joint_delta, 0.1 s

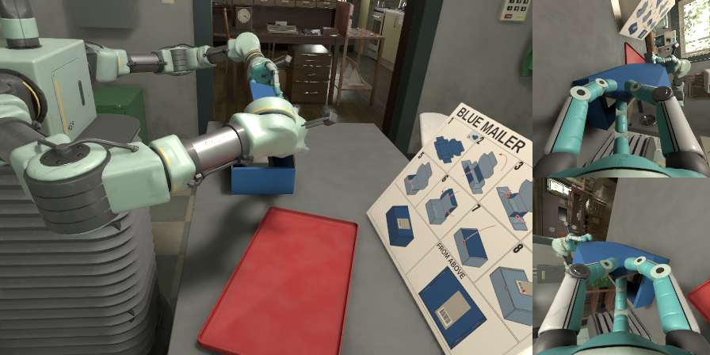R joints 90 52 -84 87 -55 55 -62, 604 -149 1011, 29 87 -40, -25 -33 -91, 13, tips 0 -14 147, 12 7 147, -13 8 147. L joints 78 52 -64 89 -73 63 -55, 599 157 1011, 30 -87 -40, 26 -33 91, 15, tips 0 14 147, 14 -8 147, -14 -8 147. Torso joints 247. Base. Camera 478 -897 1308, 9 88 -47, 100 -8 4

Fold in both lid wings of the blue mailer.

R500500500500500500500491t500504500i496498500m504498500 L500500500500500500500490t500494500i495503500m505503500 B500500500
